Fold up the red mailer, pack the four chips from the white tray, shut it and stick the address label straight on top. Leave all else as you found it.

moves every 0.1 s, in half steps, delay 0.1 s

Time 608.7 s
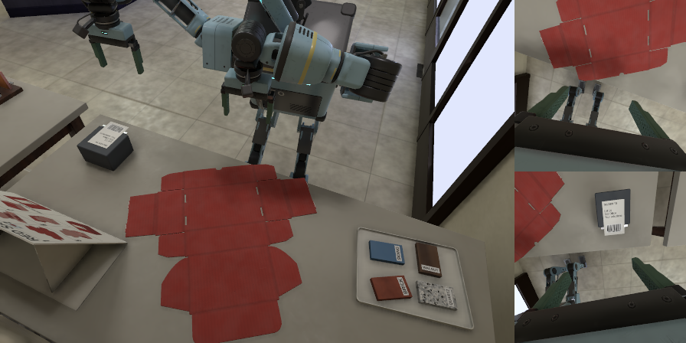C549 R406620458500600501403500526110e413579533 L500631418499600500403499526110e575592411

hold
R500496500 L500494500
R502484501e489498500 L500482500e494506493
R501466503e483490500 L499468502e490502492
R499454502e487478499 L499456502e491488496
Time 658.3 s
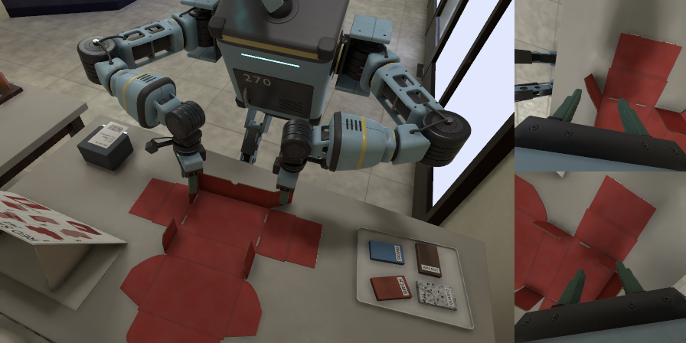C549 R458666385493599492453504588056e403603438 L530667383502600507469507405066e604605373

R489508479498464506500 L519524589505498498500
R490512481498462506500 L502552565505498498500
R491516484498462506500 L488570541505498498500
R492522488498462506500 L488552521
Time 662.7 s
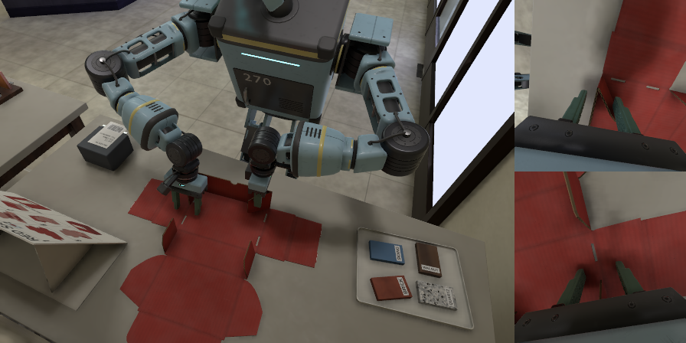C549 R455690380494598480405500530056e404613439 L510679384500600500471500404041e585612371

hold
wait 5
L501502498
hold
hold
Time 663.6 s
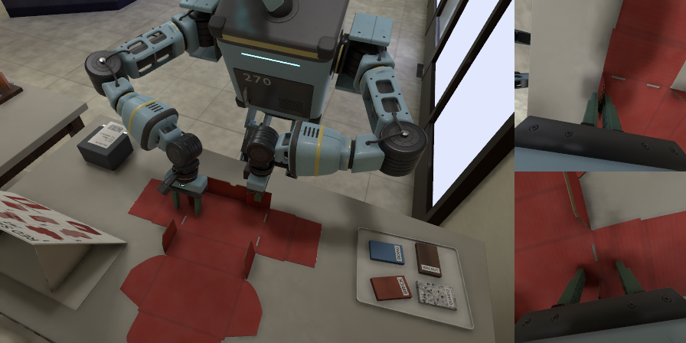C549 R455690380494598480405501530056e403613439 L510679384500600499471499404009e584612371

L501502498502502501521
hold
hold
hold
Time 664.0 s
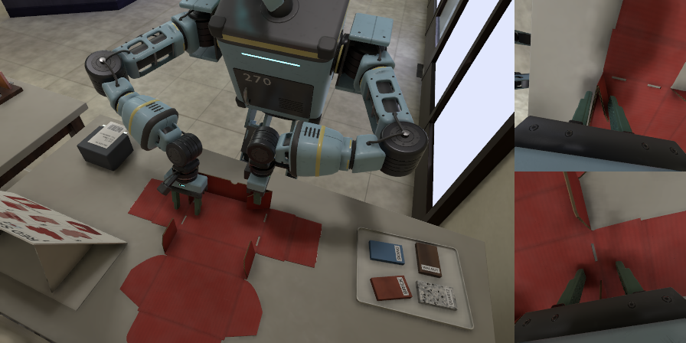C549 R455690380494598480405500530056e404613439 L510679384500600500470500404030e585612371

L501494496
L507480494
L508462490
L507448488
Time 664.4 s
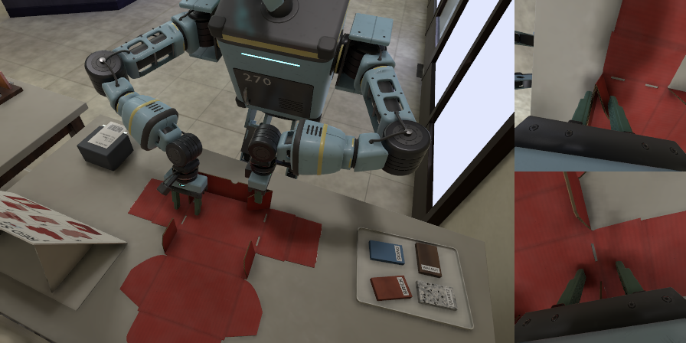C549 R455690380494598480405500530056e404613439 L511676383500600500470500405030e586611371

L507452481500508500510
L512470468500522500500
L517488457500534500500
L519492456500538500500
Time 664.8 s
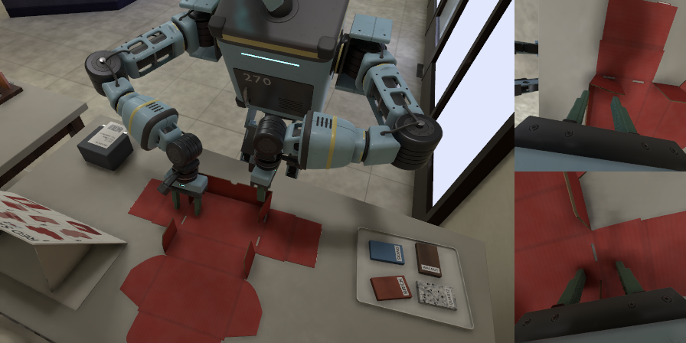C549 R455690380494598480405501530056e404613438 L513667379499600500460499408040e589606371

L515494456500538500500
L509494454500538500500
L501496453500538500500
L495500453500536500500
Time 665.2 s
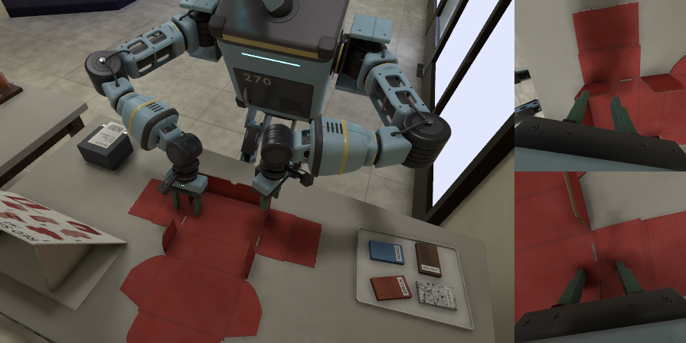C549 R455690380494598480405500530056e404613439 L516666370499600500436499423040e593605371

L488502454500536500500e484492498
L483502455500538500500
L481502456500538500500
L481504456500538500500
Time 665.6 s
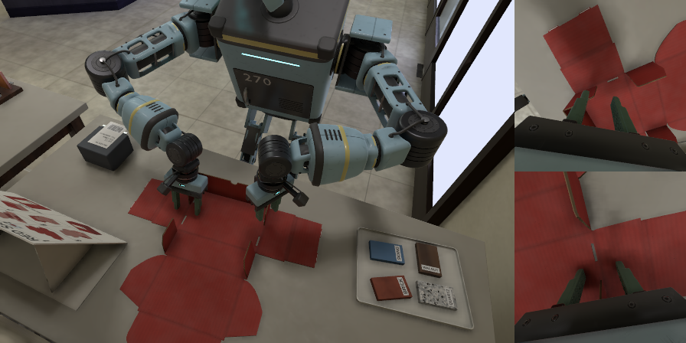C549 R455690380494598480405501530056e403613439 L514665360499600500417499444040e590604371

L481504456500538500500
L481504456500538500500
L481504456500538500500
L479502455500538500500
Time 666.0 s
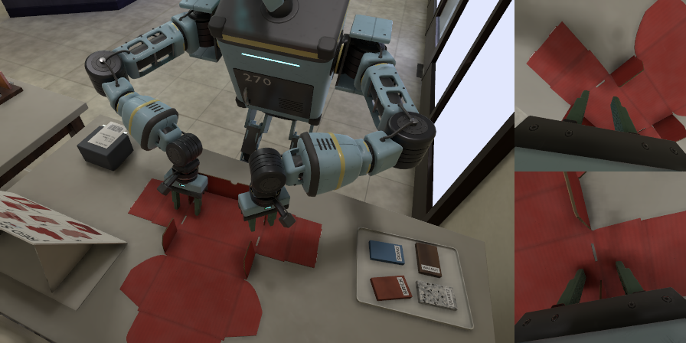C549 R455690380494598480405500530056e404613439 L510666351500600501405500469040e585605370

L479502455497538501500
L481504456497536501500
L481504456500536500500
L481504456500538500500
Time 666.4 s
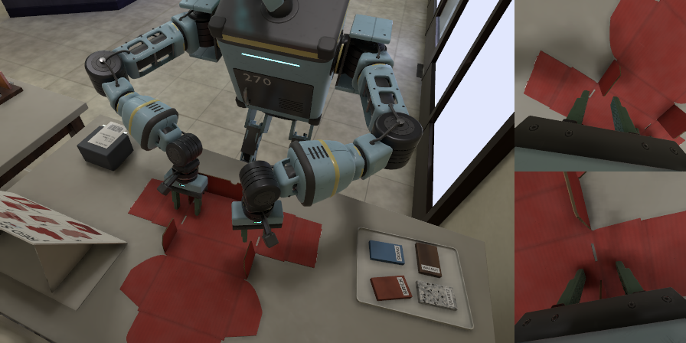C549 R455690380494598480405500530056e404613439 L506666342500600500400500496040e578606371

L482512459500538500500
L485522462500538500500
L487544472500530500500
L491572484499518502500
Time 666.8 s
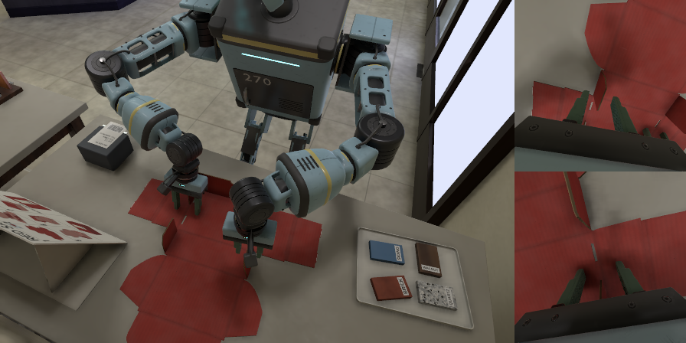C549 R455690380494598480405500530056e404613439 L503669334500600500403500524040e570607371

L497572492
L498538495498502499500
hold
hold
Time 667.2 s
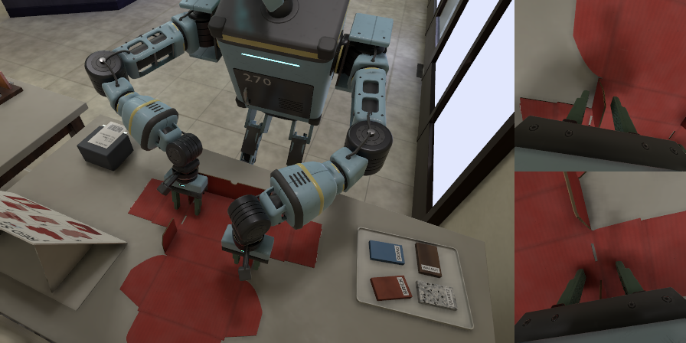C549 R455690380494598480405500530056e403613439 L502680333500600500404500529040e566614373

L501502498
R500526500 L506502496
R500528500 L513502494
R500530500 L514502492
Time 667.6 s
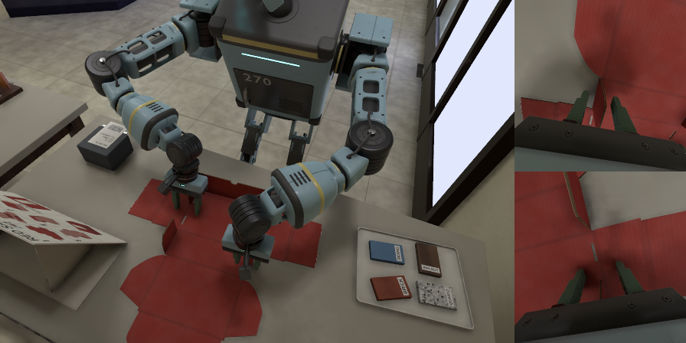C549 R455690380494598480405501530056e404613439 L503680333500600500404500529040e567614372

hold
hold
L499502497502500501495
hold
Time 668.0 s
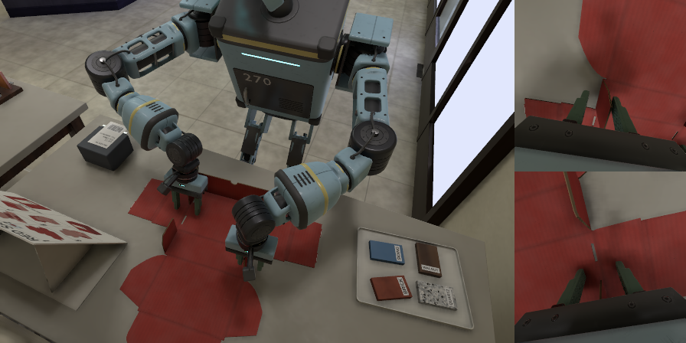C549 R455690380494598480405501530056e404614439 L504680332500600500404500529040e569613372

L500504496500500500495
hold
L499502497500500500495
L499502497
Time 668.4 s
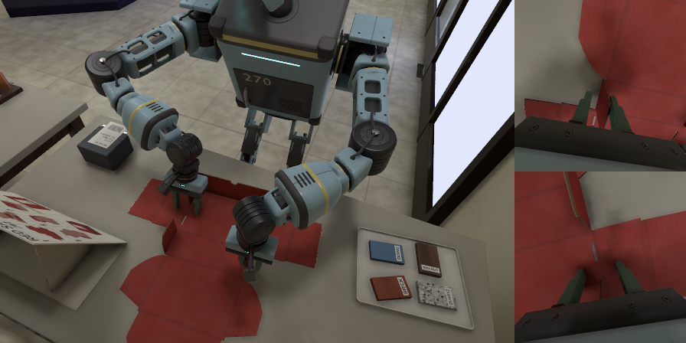C549 R455690380494598480405501530056e404614438 L504680332499600500404500529025e569614372

L499502497500500500495
hold
L500502496501500498495
L500502496
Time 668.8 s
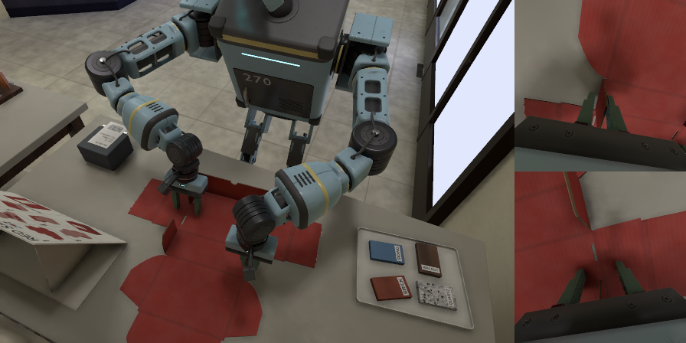C549 R455690380494598480405501530056e404614438 L504680332499600499404500529015e569614372

L499502497500500500495
L499504497
L499504497502500501497
hold
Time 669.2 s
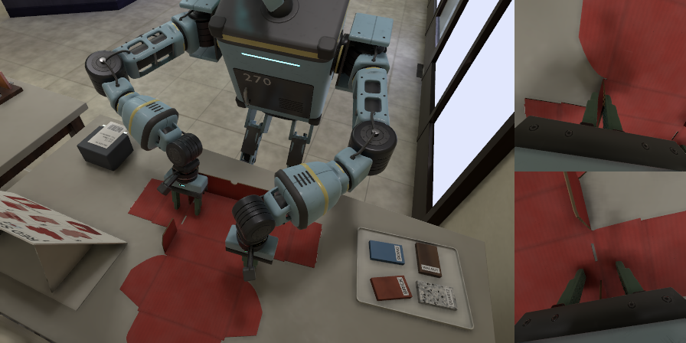C549 R455690380494598480405501530056e404614438 L504680332500600499404500529005e569613372

L499502497500500500497
hold
L501500498
L504492506
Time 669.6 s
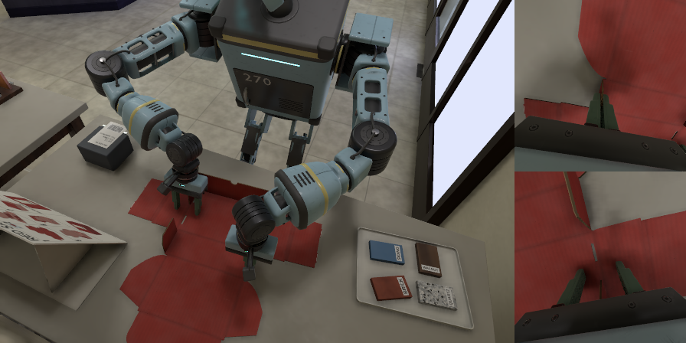C549 R455690380494598480405501530056e404614438 L504680332499600500404500529002e569614372

L507482516
L509476527503500499505
R497532501 L510476536
R496532500 L508482540504502500500
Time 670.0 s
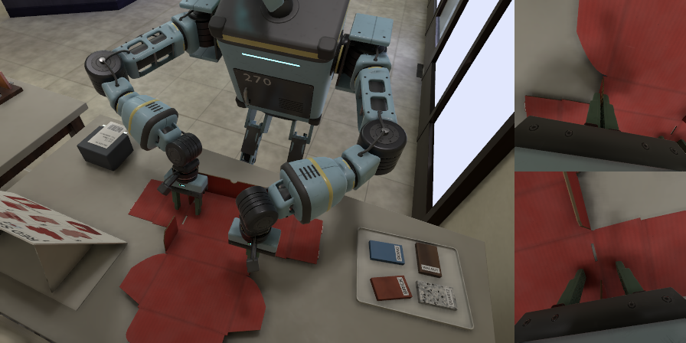C549 R456690380495598480404501529056e403613439 L506676336500600498404500528003e573612371

L508488540
L509496544
L510500547504504500505
L508506546e520494499
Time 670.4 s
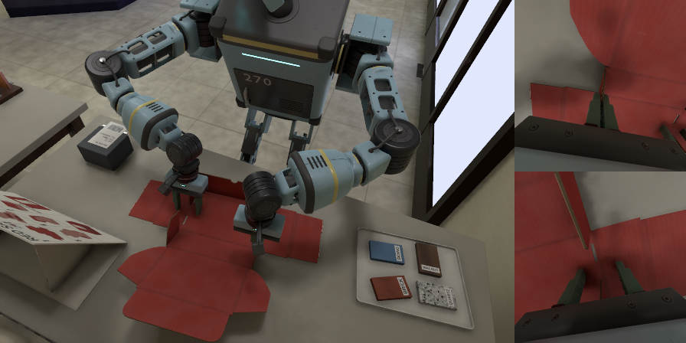C549 R456690380495598480404501528056e403614439 L509674343500600498404500528003e579610371

L509510544
L507518542
L506526539
L508534535
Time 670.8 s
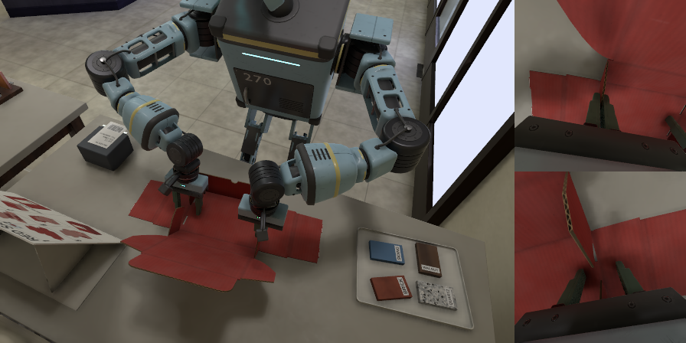C549 R456690380495598480404501528056e404613438 L511675351499600497404500529003e584609371

L505542532
L504544523
L504546519
L501546513
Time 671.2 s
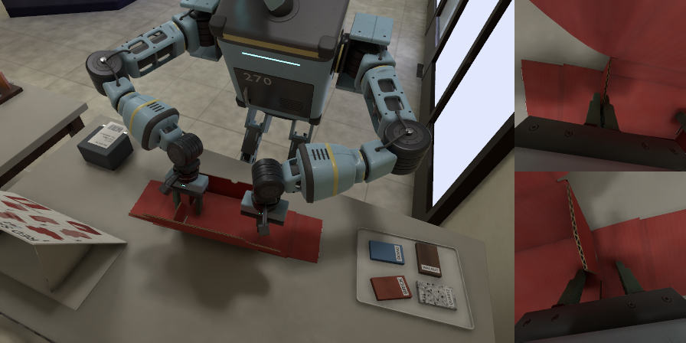C549 R456690380495598480404501528056e404613438 L512680357500600499404500529003e586611371

L500544511
R493532502502504501500 L502540507
L500540506
L499540504
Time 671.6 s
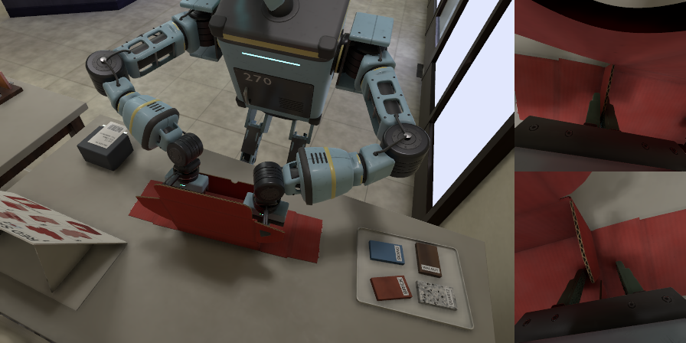C549 R456690380495598479404501528056e404613438 L513685359499600498404500529003e587614371

L497538501
L496536499
L497532497
hold
